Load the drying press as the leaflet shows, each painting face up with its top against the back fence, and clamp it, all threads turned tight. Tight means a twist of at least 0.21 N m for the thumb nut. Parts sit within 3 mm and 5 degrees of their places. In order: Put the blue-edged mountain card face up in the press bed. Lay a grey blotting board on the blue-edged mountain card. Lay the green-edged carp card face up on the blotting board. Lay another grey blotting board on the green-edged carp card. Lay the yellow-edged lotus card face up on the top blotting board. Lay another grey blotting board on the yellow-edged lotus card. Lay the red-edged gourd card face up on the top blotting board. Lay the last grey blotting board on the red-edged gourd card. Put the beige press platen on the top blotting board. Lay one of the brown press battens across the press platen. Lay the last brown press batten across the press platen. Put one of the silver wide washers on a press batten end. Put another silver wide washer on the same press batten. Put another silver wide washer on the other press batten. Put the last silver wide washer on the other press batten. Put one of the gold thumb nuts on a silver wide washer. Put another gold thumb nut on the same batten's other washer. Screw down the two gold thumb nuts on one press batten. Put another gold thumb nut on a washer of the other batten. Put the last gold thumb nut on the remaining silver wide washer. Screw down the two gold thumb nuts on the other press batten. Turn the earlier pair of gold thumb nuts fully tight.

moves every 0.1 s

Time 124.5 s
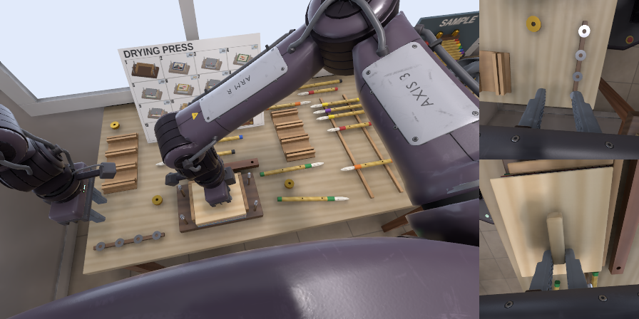C559 R492649312523597505479500598016e534538321 L419633295500600499521499402035e374535245 E488559

R499502499499500503500
R501504499499500505500
R501503499499500505500
R501502500499500504500e511507503
R501502501e509508503
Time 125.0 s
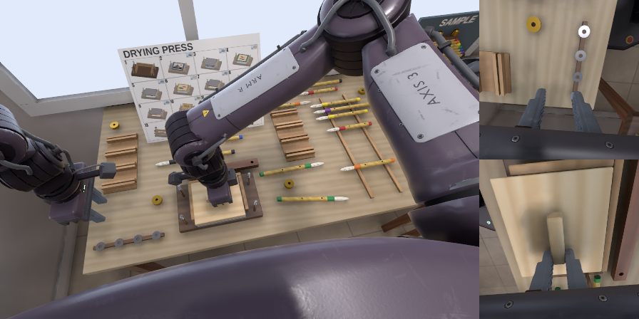C559 R492651312517599503479500598016e539540323 L419633295500600499521499402035e374535245 E488559

R501501502
hold
hold
hold
R502500499500500500514
hold
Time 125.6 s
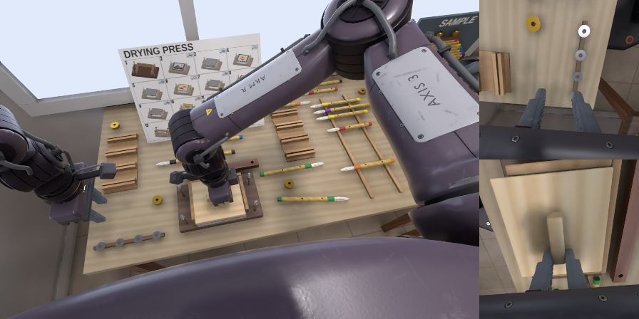C559 R492652313516599503479500598016e540541323 L419633295500600499521499402035e374535245 E488559

hold
hold
hold
hold
R501493499
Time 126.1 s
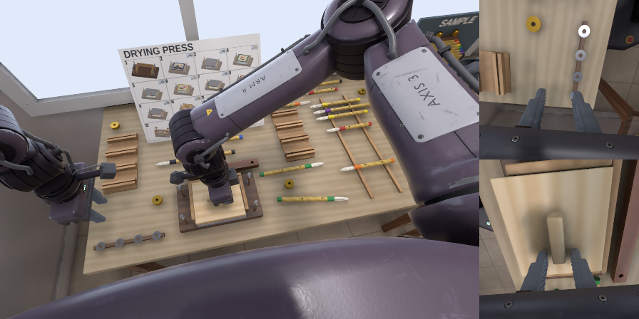C559 R492652313516599503479500598030e540541323 L419633295500600499521499402035e374535245 E488559

R501483499
R500482505500500502507
R498490514499500505500
R496499526499500507500
R493504540498500509500
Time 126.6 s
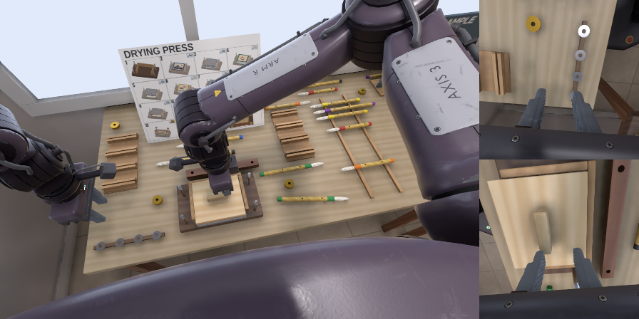C559 R491646320510599502479500598037e546538324 L419633295500600500521499402035e374535245 E488559

R492507546498500509500
R493511546499500507500
R495514538
R497513523
R499508511
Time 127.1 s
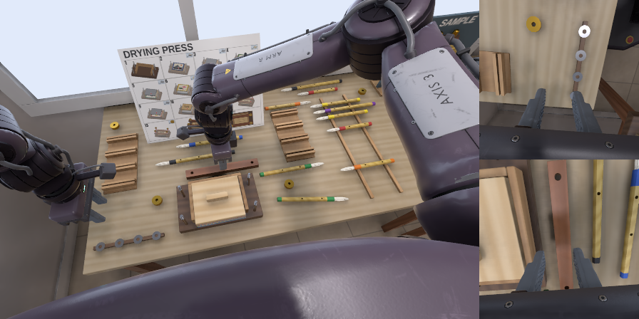C559 R487652341500600500479500598037e547543324 L419633295500600499521499402035e374535244 E488559

R501503503
hold
hold
hold
R500507499
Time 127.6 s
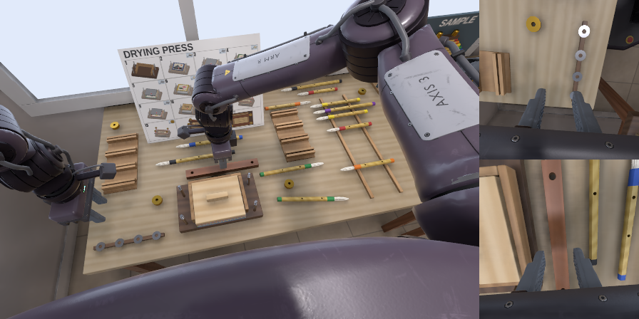C559 R487653342500600500479500598037e547543324 L419633295500600499521499402035e374535245 E488559

R500515499
R501523498500500501500
R501528498
R501523499
R500514499
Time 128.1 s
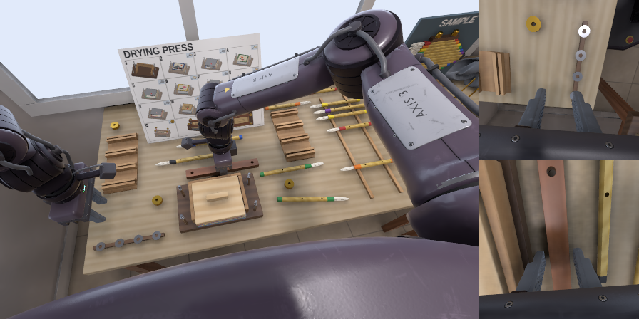C559 R486666342500600500479500598037e544551324 L419633295500600499521499402035e374535245 E488559

hold
R501501499
R501499499500500500464
hold
hold
